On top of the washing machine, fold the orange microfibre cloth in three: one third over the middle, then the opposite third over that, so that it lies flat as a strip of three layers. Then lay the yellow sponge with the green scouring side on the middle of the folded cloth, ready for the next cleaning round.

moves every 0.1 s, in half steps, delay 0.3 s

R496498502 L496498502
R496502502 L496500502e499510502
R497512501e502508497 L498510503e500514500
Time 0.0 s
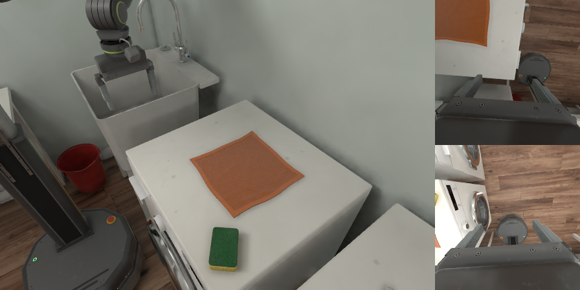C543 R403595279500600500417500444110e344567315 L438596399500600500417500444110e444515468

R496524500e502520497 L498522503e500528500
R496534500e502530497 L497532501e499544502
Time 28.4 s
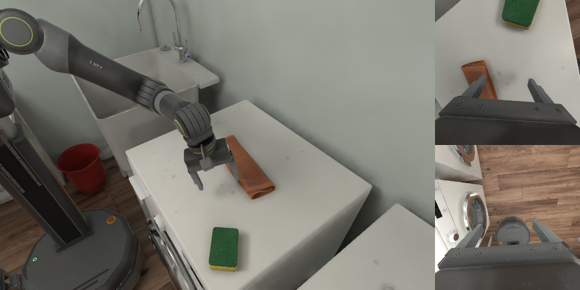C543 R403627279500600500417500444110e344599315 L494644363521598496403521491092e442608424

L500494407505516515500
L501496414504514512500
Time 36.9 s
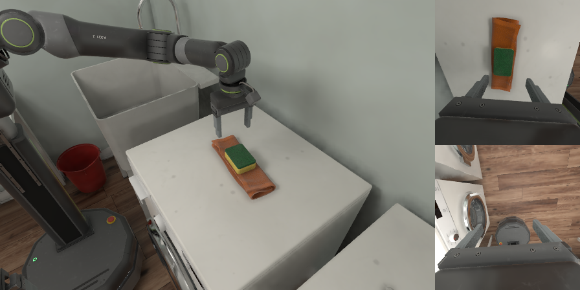C543 R403627279500600500417500444110e344599315 L505623397500600500410500456082e452578447

hold
hold
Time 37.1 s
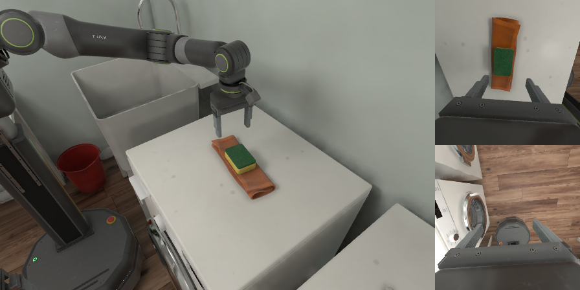C543 R403627279500600500417500444110e344599315 L505623397500600500410500456082e452578447

hold
hold
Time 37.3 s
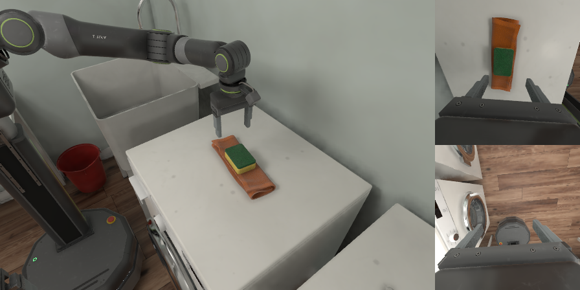C543 R403627279500600500417500444110e344599315 L505623397500600500410500456082e452578447

done
